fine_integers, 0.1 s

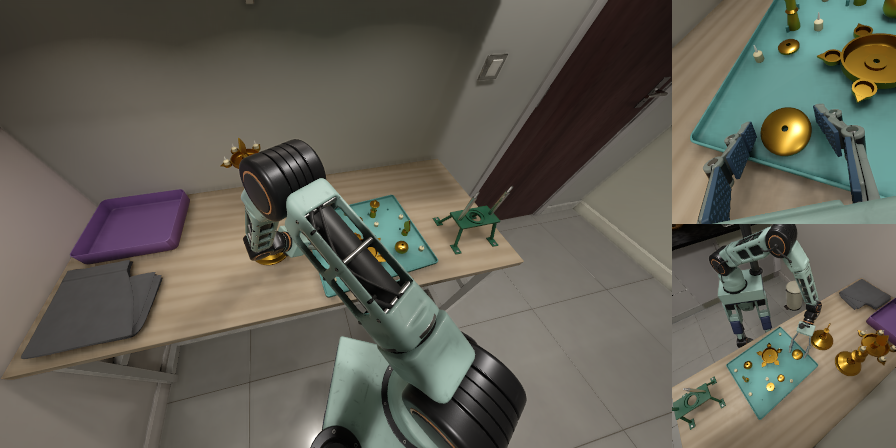R 458 311 809, 65 -42 -63, -54 -84 0, 80. Base. Camera -6 151 1503, 61 13 -78, 21 -98 0
45838,31069,80913,25292,-7458,11936,8020,0,0,0

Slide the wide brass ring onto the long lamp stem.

45816,31167,80813,25317,-7438,11930,8020,-1,-3,0
